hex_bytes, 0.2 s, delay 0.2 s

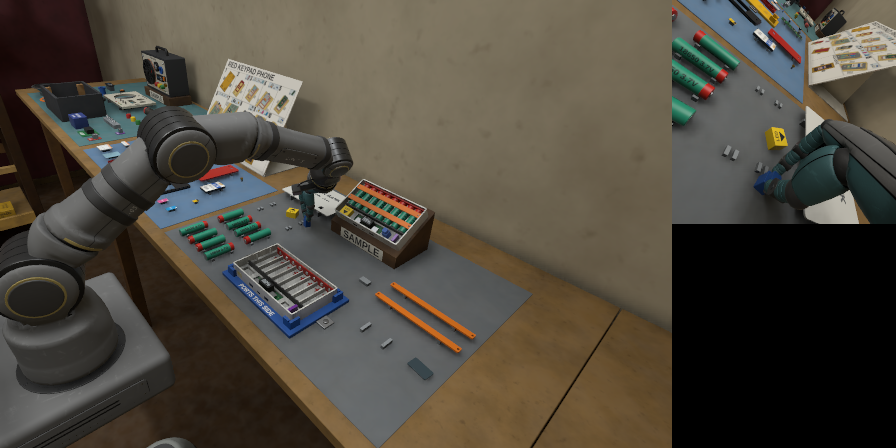R -43 479 825, 0 100 0, -42 0 91, 0, tips 13 30 104, 13 48 106, 6 36 59. Base. Camera 508, 3 52 86, 100 -6 0

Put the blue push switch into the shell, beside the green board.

8047FC7CA800800800FFF8008008008008008008008017EF800800800
